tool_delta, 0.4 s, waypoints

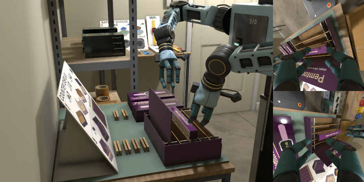R 131 342 1055, 8 78 -62, 22 -62 -76, 37, tips 19 -27 131, 19 27 131, -19 27 131, -19 -27 131. L 186 365 793, -14 89 44, -27 39 -88, 38, tips 19 27 131, 19 -27 131, -19 -27 131, -19 27 131. Base. Camera 525, -1 34 94, 100 2 0

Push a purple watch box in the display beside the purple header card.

R500500500500500499500t500499500i500500500m500500500r500499501 L516521484521492449499i500500500m500500500r500499500 B501500500
